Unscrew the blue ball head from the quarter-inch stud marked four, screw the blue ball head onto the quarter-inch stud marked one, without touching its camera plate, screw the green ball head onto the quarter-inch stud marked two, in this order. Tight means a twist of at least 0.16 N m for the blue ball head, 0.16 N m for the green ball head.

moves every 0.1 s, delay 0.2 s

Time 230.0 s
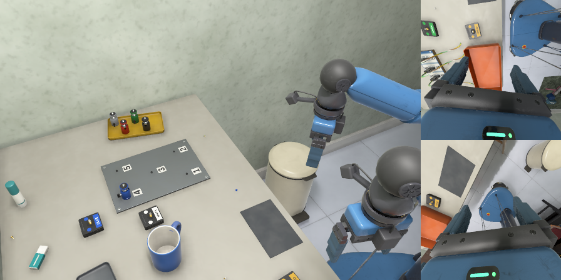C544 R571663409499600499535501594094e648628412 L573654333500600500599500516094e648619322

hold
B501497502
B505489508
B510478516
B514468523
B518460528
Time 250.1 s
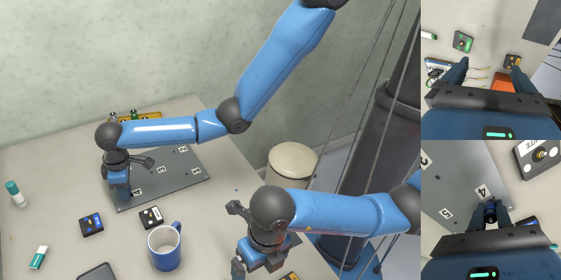C544 R440705408500600500531500405027e518642423 L528679335500600500587500549094e603644351

R500498500500446500500
R500498500500446500500
R500498500500445500500
R500498500500445500500
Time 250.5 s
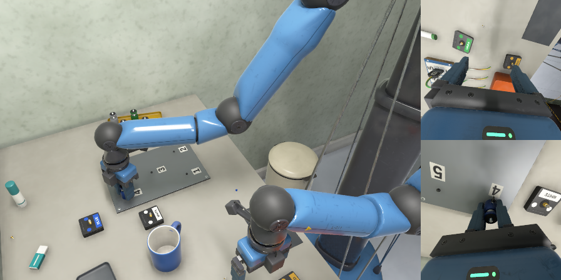C544 R440705408500600500595500470027e518642423 L528679335500600500587500549094e603644351

R500498500500446500500
R500498500500446500500
R500498500500445500500
R500498500500445500500
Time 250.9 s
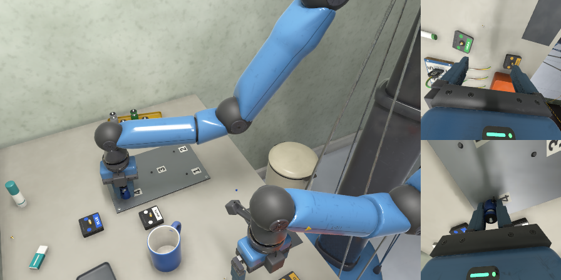C544 R440705408500600500591500541027e518642423 L528679335500600500587500549094e603644351

R500498500500446500500
R500498500500446500500
R500498500500449500531
R500498500500468500500
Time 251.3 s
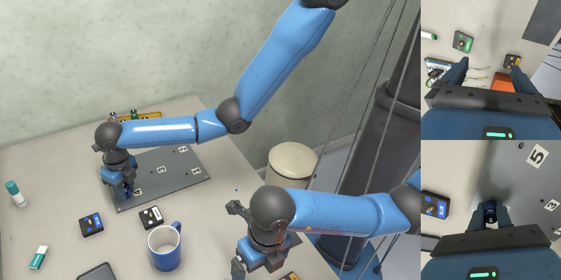C544 R440705408500600500530500595027e518642423 L528679335500600500587500549094e603644351

hold
hold
hold
hold
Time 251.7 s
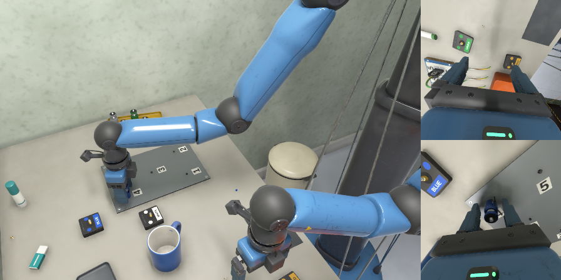C544 R439705408500600500502500600058e518642423 L528679335499600500587500549094e603644351

R501500500500504499500
R501500500500522500500
R500500500500541500500
R500500500500550500500
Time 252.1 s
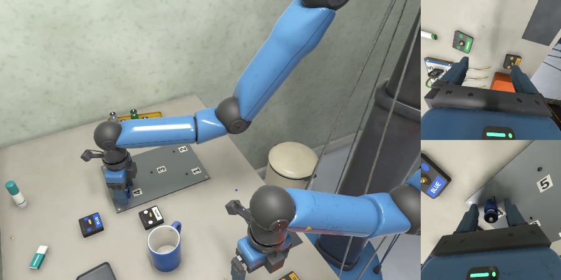C544 R440705408500600500517500599058e518642423 L528679335500600500587500549094e603644351

R500499501500551500500
R500500501500551500500
R500500500500551500500
R500500500500551500500
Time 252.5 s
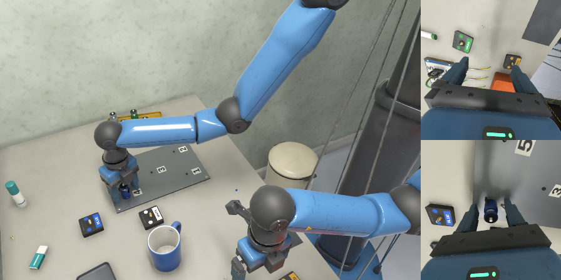C544 R440705408500600500581500558058e518642423 L528679335500600500587500549094e603644351

R501499500500551500500
R501499500500552500500
R500500500500552499500
R500500500500551499500
